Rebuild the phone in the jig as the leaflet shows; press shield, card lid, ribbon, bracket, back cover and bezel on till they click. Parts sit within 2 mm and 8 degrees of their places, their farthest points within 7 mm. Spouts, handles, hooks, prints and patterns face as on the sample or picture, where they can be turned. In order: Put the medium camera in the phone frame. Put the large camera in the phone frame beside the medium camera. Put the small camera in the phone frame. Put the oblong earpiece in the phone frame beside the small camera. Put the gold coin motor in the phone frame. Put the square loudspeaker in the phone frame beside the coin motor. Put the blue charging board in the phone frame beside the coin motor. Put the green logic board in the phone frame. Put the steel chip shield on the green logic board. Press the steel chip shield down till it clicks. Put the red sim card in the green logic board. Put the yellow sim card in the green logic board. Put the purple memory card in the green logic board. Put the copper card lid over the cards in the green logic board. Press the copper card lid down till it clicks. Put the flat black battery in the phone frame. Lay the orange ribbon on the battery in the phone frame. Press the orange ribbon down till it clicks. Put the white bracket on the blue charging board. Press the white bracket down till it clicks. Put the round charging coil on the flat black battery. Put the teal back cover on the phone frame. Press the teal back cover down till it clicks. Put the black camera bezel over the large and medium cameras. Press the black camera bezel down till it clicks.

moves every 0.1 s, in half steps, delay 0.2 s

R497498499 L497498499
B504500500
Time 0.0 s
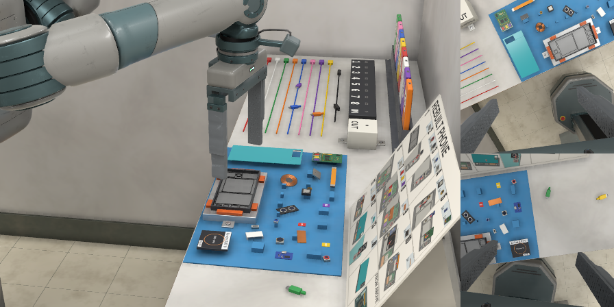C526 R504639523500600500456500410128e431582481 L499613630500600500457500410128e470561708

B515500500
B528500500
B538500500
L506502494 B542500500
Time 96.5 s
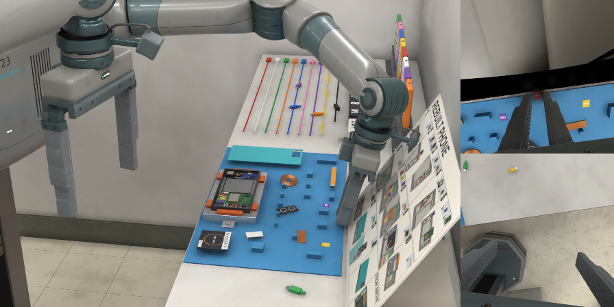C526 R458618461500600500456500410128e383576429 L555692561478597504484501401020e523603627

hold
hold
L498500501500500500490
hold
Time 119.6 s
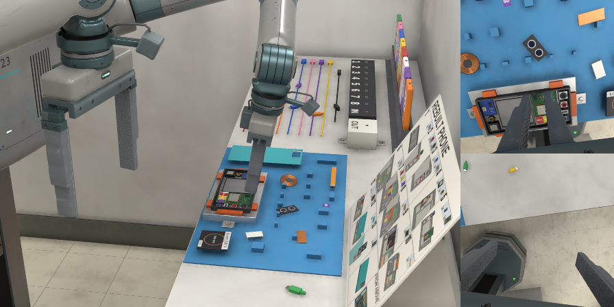C526 R458618461500600500456500410128e383576429 L517682579487599502484500401022e520587658

L626522506497500481500e507520488
L586530503e507522486
L552534502e506518487
L522530500
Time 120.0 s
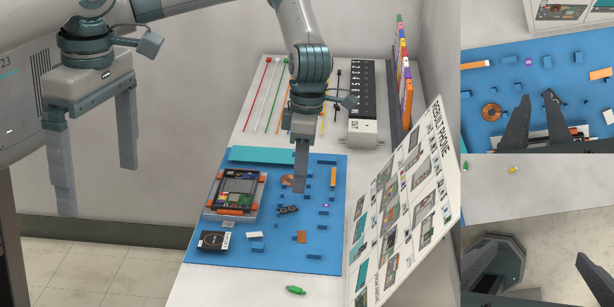C526 R458618461500600500456500410128e383576429 L540684580497600501483500401022e520590657

L508520502499500496500
L501510502
hold
hold
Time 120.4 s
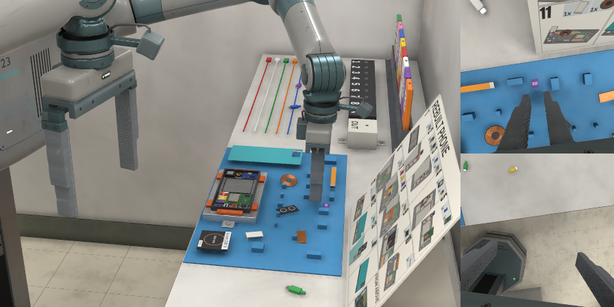C526 R458618461500600500456500410128e383576429 L544689580500600501483500401022e521592656

hold
L498506501500500500478
L497514502
L497518502
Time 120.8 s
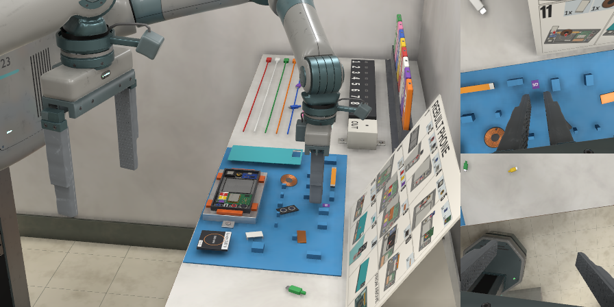C526 R458618461500600500456500410128e383576429 L544689580500600500483501401022e521592656

L498518501
L498514501
L500510500
L503506501
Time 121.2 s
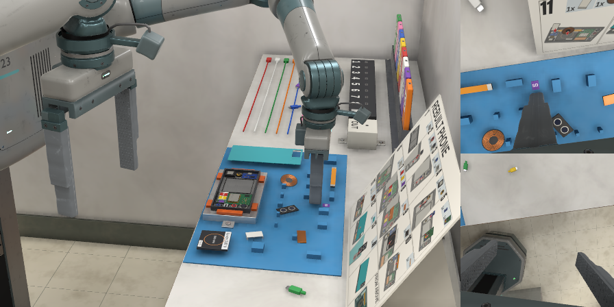C526 R458618461500600500456500410128e383576429 L544692580500600501483501401000e521594656

L507502500
L512502500
L518502498
L525502498
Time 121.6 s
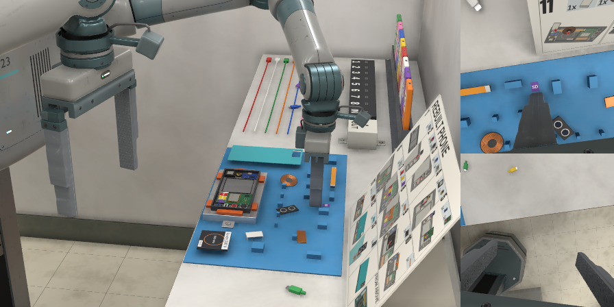C526 R458618461500600500456500410128e383576429 L544693580500600501483501401000e521594655

L529500497
L529500497
L529500497
L524500496
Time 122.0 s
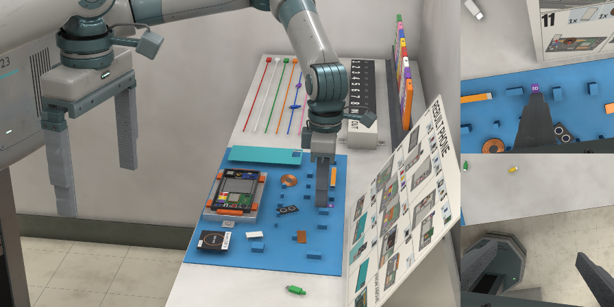C526 R458618461500600500456500410128e383576429 L548693579500600501483501401000e522595654

L522502497
L518502498
L512500500
hold
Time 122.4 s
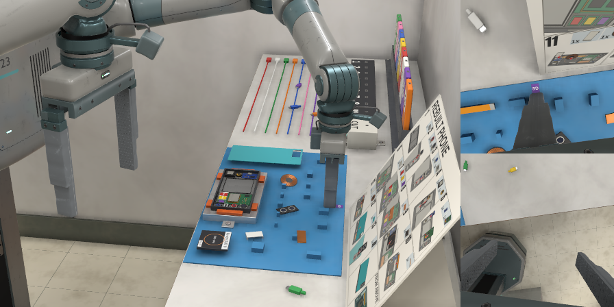C526 R458618461500600500456500410128e383576429 L552693579500600500483500401000e522596652

hold
L497500502
L495498503
L494494502
